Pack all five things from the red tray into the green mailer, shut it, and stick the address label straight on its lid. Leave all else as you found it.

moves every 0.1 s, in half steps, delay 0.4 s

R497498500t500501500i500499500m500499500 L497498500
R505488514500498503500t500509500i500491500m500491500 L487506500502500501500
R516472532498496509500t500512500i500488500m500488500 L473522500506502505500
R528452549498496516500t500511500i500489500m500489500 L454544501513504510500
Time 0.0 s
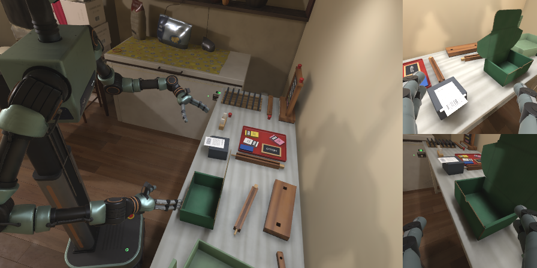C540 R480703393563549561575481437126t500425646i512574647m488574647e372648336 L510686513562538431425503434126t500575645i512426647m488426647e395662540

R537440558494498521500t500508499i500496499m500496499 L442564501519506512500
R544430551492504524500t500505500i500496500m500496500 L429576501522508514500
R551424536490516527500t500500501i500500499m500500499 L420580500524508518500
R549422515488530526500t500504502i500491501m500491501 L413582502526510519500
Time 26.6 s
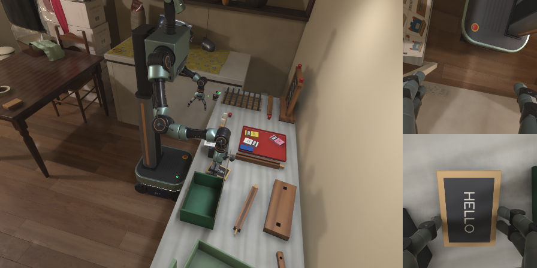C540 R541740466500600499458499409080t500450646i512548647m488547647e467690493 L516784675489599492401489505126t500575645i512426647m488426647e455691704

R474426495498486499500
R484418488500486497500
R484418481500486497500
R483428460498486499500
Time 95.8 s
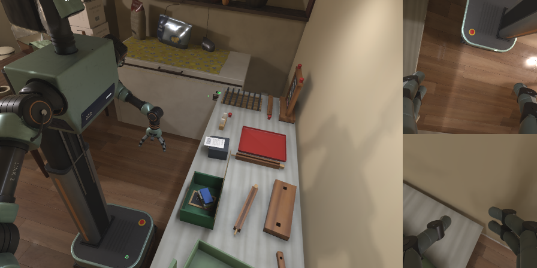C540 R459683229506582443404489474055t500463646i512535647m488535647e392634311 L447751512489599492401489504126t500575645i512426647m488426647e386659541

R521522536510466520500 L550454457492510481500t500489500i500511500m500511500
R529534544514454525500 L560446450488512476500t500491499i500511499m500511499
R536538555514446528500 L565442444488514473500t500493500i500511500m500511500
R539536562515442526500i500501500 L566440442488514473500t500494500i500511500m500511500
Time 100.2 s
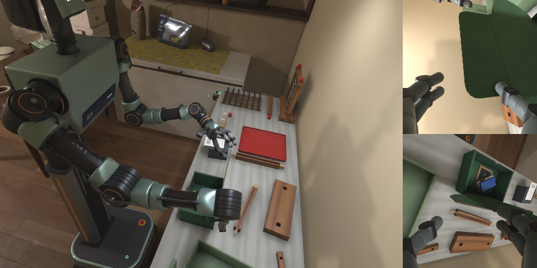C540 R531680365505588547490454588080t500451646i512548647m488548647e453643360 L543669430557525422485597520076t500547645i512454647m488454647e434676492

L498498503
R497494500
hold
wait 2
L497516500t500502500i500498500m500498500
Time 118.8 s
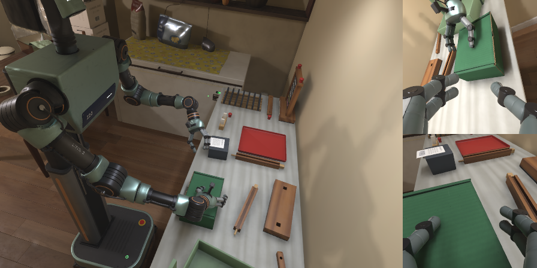C540 R532723412538558572588500453088t500447646i512552647m488552647e434665381 L517702467530562428423560520046t500540645i512477646m488476646e424670532

R488432463499502484500 L510512596536466495500t500495499i500503499m500504499
R477434440501506478500 L508508579531472496500t500501501i500496501m500495501
R472440424500508473500 L505506559524480495500t500500501
R473446417502508471500 L501504531514488498500i500497501
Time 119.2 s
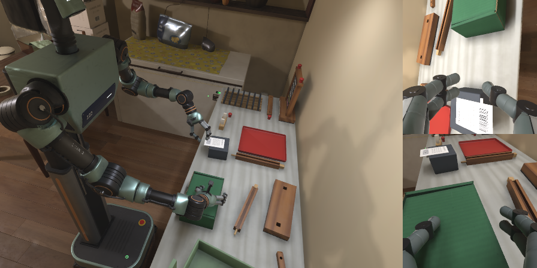C540 R532719412538558572589497455089t500447646i512552647m488552647e433666382 L521705490548577459421558517030t500525645i512479646m488478646e419664544

R476450419502508471500
R479458432501506476500
R483468450499506482500 L498498499501500498500
R490480473500504490500
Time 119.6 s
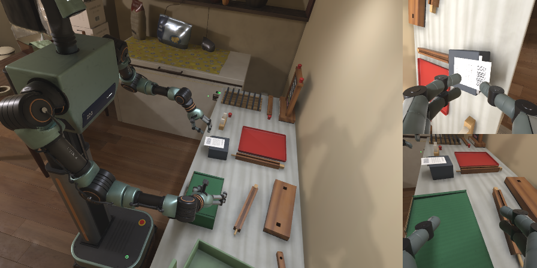C540 R529706401549553569586484452089t500446646i512552647m488552647e422672377 L524708508556582487420558514027t500523645i512479646m488479646e418662548

hold
hold
hold
hold
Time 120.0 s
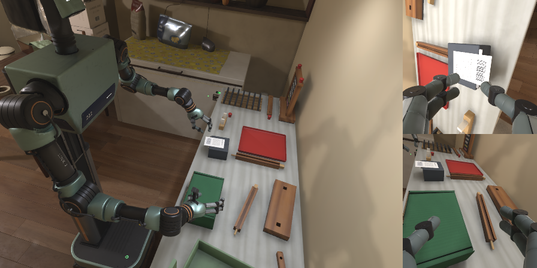C540 R525697387561543567579469448089t500446646i512552647m488552647e412674367 L524708509557582490419558514030t500524645i512477647m488477646e418662547

hold
hold
R497500498 L497498498
hold
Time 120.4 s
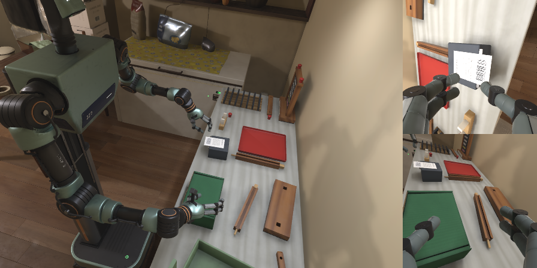C540 R525696386562542566579468447089t500446646i512552647m488552647e411674366 L524708509557582490420558514030t500524645i512477647m488477646e418662547

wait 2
L500518500
L503540500
L504556498
L504558498502500501500
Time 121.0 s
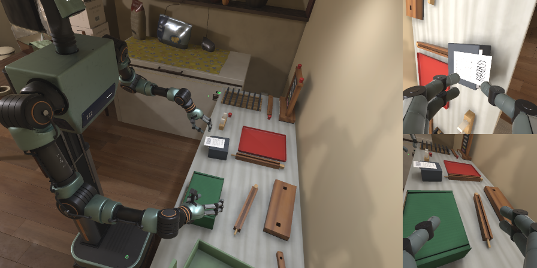C540 R524697385562542566579468447089t500446646i512552647m488552647e411674366 L524708509557582490420558514030t500524645i512477647m488477646e417662546

L501554498
L501546498
L506536499
L508524499
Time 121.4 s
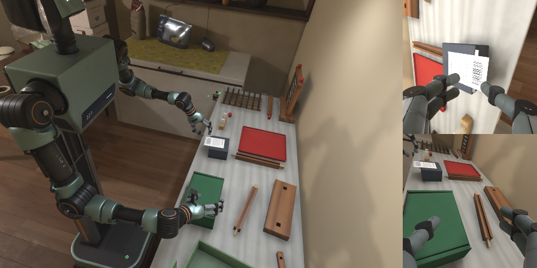C540 R524697385562542566579468447089t500446646i512552647m488552647e411674366 L525716509557582490420558514030t500524645i512477647m488477646e416666542

L512512497
L518502496
L518498496
L515498496
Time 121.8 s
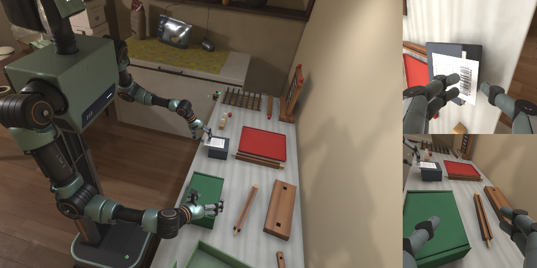C540 R524697385562542566579468447089t500446646i512552647m488552647e411674366 L526726508556582491419557514030t500524645i512477647m488477646e416670535

L510498497
hold
hold
hold
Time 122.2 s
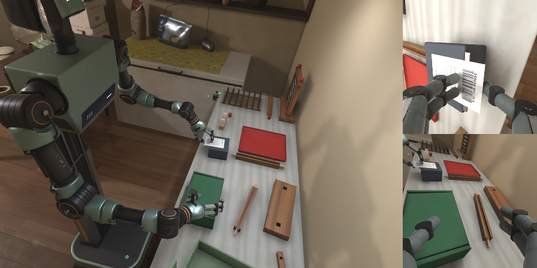C540 R524697385562542566579468447089t500446646i512552647m488552647e411674366 L529728508556582491419557514030t500524645i512477647m488477646e419671532

hold
L496496502t500496500i500504500m500503500
L493494502t500495500i500505500m500504500
L492492501i500505500
L492492501t500495500i500505500m500504500
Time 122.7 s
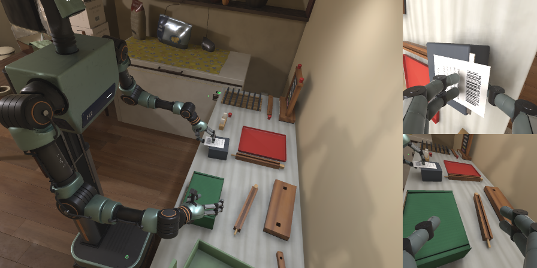C540 R524697385562542566579468447089t500446646i512552647m488552647e411674366 L531728507556582491419557514030t500524645i512477647m488477646e421671531

L492494501t500495500i500505500m500504500
L490494500i500505500m500504500
L491494498t500495500i500505500m500504500
L493492500t500495500i500505500m500504500
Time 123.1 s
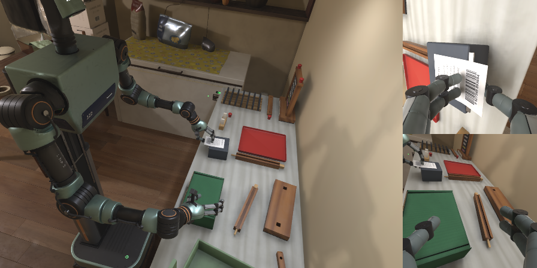C540 R524697385562542566579468447089t500446646i512552647m488552647e411674366 L530727508556582491419557514022t500520645i512481647m488480646e420671532

L493492502i500505500m500504500
L492494501t500495500i500505500m500504500
Lt500495500i500505500m500504500
Li500501499m500504500
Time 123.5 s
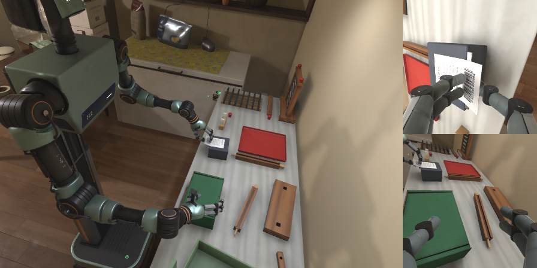C540 R524697385562542566579468447089t500446646i512552647m488552647e411674366 L529726508556582491419557514013t500515645i512487647m488484646e419671533

Lt500501500i500501499m500504500
L497498500m500504500
R498502499 L500496500t500497499i500504499m500501500
R498514499 L506482499t500494498m500500499
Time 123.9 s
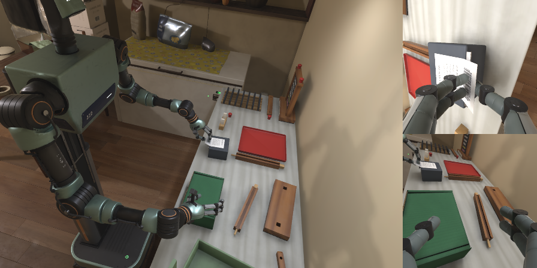C540 R524697385562542566579468447089t500446646i512552647m488552647e411674366 L528725508556582491419557514003t500510646i512490647m488489646e418670534

R497528500 L514466498
R497534500 L521456496i500503499m500501499
R497530500 L522454497
R500516500 L521454496t500499500
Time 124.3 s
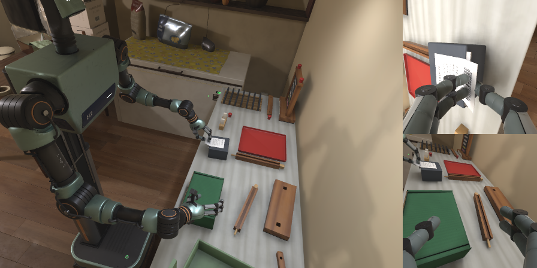C540 R524697385562542566579468447089t500446646i512552647m488552647e411674366 L528725508556582491419557514003t500511646i512491647m488491647e418670534

L521454496i500503499
R497498500 L520450497t500498499
L515444496
L509434494498502499500
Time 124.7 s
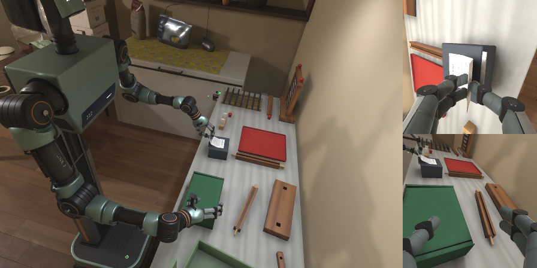C540 R524703385562542567579469447089t500446646i512552647m488552647e411674366 L532718507556582491419557514000t500507645i512492647m488491646e422669535

L504430485497508498500i500501499
L494446458494522495500
L486466429489538492500
L481486413483548490500
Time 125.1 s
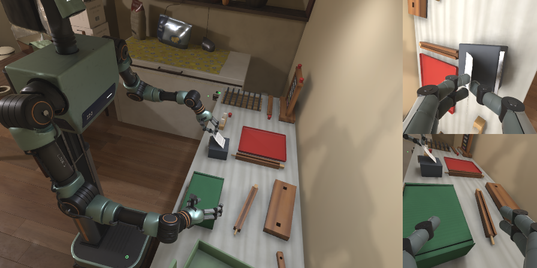C540 R525704386562542566579468447089t500446646i512552647m488552647e411674367 L536707507556582491419557514000t500507645i512493646m488491646e428668536

L482498408481550488500
L482504411482550487500
L483504410482552487500
L485504414482552487500
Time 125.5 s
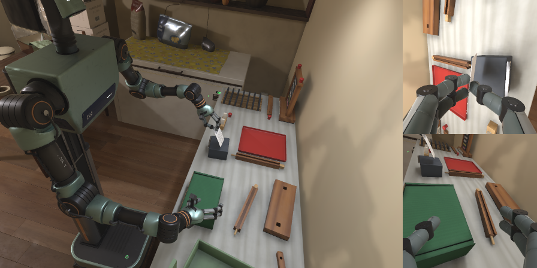C540 R525704386562542566579468447089t500446646i512552647m488552647e411674367 L536697498557579478424561523000t500507645i512493646m488491646e430666539

L485504416482554487500
L484506415482554487500
L485504414484554488500
L485504414484552488500
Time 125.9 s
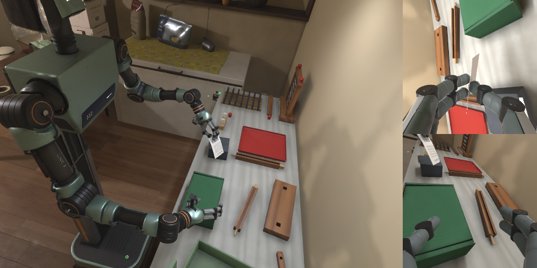C540 R524704385562542566579468447089t500446646i512552647m488552647e411674367 L532697478550570448442571540000t500507645i512493646m488491646e429669533

L485502414482552487500
L485504411484552485500
L487504410485552486500
L486504406484552488500
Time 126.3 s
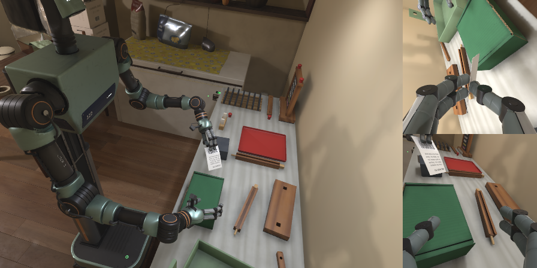C540 R525704386562542566579468447089t500446646i512552647m488552647e411674367 L529698459530558424466581548000t500507645i512493646m488491646e434673522

L486504409484550488500
L486504422487542490500
L489500442492530491500
L493500470496516495500
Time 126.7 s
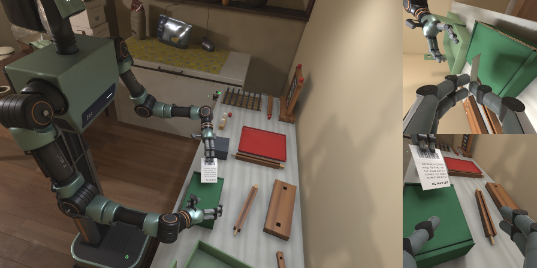C540 R524704385562542566579468447089t500446646i512552647m488552647e411674367 L526699440504546411492589546000t500507645i512493646m488491646e445673506

L496498492
L496498502500500500500
hold
hold
